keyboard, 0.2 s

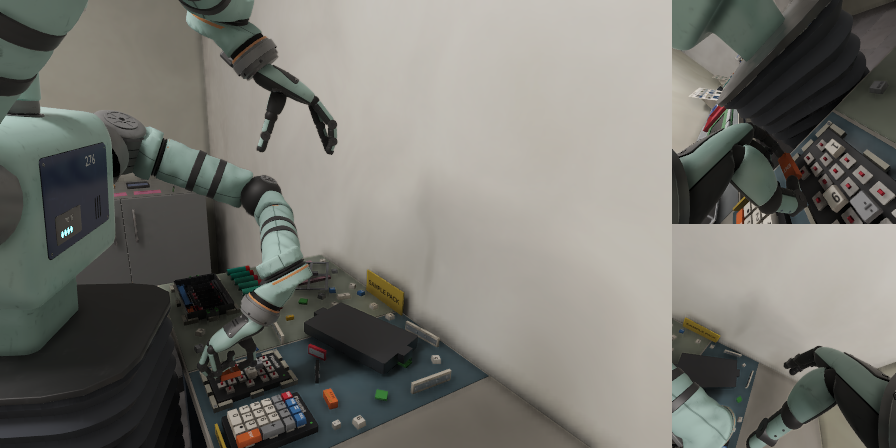R -59 72 612, 0 100 0, 99 0 12, 81, tips 13 -10 103, 18 89 104, 3 90 105. L -168 450 572, 0 100 1, 87 -1 50, 18, tips 14 -18 91, 14 -59 91, 5 -38 54. Base. Camera 1297, 1 30 95, 100 -2 0

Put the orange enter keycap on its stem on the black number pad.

L> f9 s1 x15
